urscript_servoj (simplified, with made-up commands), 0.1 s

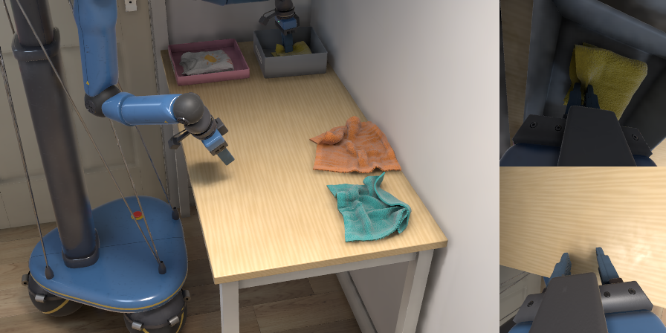R joints 47 -14 125 33 -106 -51, 348 -334 80, 41 32 -86, 30 -93 -21, 50. L joints 10 45 41 1 -80 -3, 688 323 37, 10 0 -99, 12 -99 1, 11. Torso joints 667. Base. Camera 147 -1751 1093, 15 79 -60, 98 -19 0
right: servoj([0.8201, -0.2372, 2.1803, 0.5672, -1.8467, -0.8924])
right: rq_move(120)
left: servoj([0.1813, 0.7785, 0.7235, 0.0200, -1.4033, -0.0610])
left: rq_move(225)
set_torso([0.667])
set_base([0.000, 0.000, 0.0000])

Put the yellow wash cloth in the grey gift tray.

left: servoj([0.1792, 0.7670, 0.7412, 0.0195, -1.4099, -0.0582])
left: rq_move(230)
set_base([0.000, 0.000, 0.0002])
